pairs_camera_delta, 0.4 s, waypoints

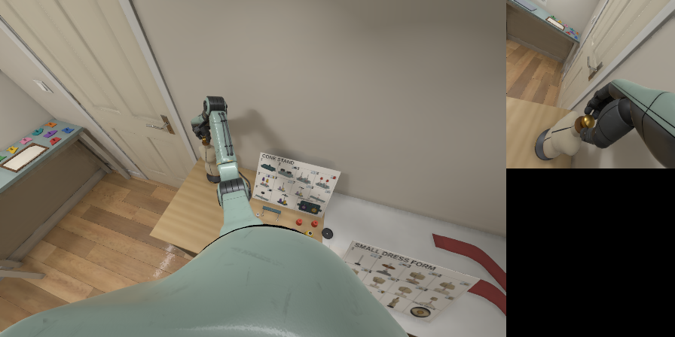R -247 -157 890, 1 58 81, -75 -53 39, 29, tips 19 32 149, 31 80 150, 8 81 150, -13 48 79. Base. Head 12 54. Camera 983, 0 -58 -81

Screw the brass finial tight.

position x=+0 y=+0 z=+0 rotation rx=-0.5 ry=-17.9 rz=-24.0 grip=-11 thumb thumb_x=+0 thumb_y=+6 thumb_z=+0 index index_x=+0 index_y=-4 index_z=+0 middle middle_x=+0 middle_y=-6 middle_z=+0 ring ring_x=+0 ring_y=+0 ring_z=+0 | base forward=+0 left=+0 turn_left=+0.0 | head pan=+0.1 tilt=+0.0
